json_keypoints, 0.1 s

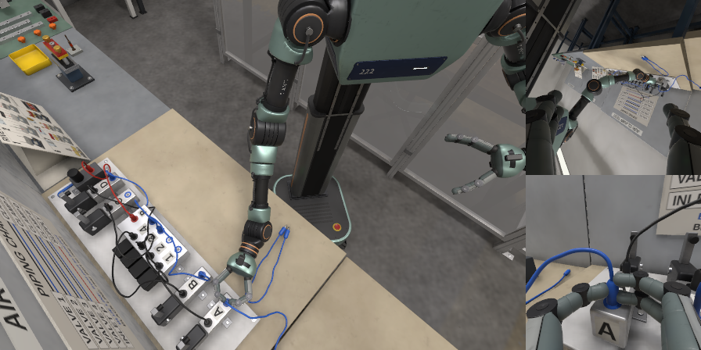R 546 -474 896, 86 -50 -5, -50 -87 5, 5, tips 0 -14 128, 12 8 131, -12 10 131. L 296 191 1132, -23 -91 -34, 93 -10 -36, 126, tips 0 75 145, 12 -74 147, -12 -74 147. Base. Camera 653 -399 1780, -50 8 -86, 12 99 2
{"right": {"points": [441.8, -414.2, 902.8, 551.9, -463.2, 895.8, 539.3, -485.2, 897.1], "thumb": [0.0, -13.6, 128.5], "index": [11.5, 8.0, 131.4], "middle": [-11.5, 9.9, 130.7]}, "left": {"points": [323.4, 300.6, 1173.1, 363.6, 184.2, 1105.7, 228.0, 198.6, 1158.0], "thumb": [0.0, 75.1, 145.5], "index": [11.5, -74.1, 146.5], "middle": [-11.5, -74.1, 146.5]}, "base": [0.0, 0.0, 0.000]}

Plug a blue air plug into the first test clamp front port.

{"right": {"points": [444.5, -416.5, 901.4, 553.1, -467.8, 893.4, 543.2, -485.1, 894.5], "thumb": [0.0, 3.5, 116.5], "index": [11.5, -8.6, 120.6], "middle": [-11.5, -7.6, 120.3]}, "left": {"points": [327.2, 298.1, 1172.8, 367.0, 181.7, 1104.9, 231.7, 196.1, 1158.0]}}
